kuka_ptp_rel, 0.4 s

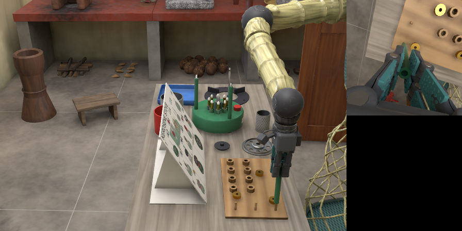R joints 91 -13 76 74 95 77 -84, 644 392 168, 0 0 -100, -18 -98 0, 12. Torso joints 735. Camera 1159 1412 943, -16 -87 -47, -98 19 -2

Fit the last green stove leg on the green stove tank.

PTP_REL {A1 2.57, A2 8.02, A3 1.91, A4 12.10, A5 -0.39, A6 1.33, A7 3.94}
GRIP(0.0)
SET_torso({t1 3.5})
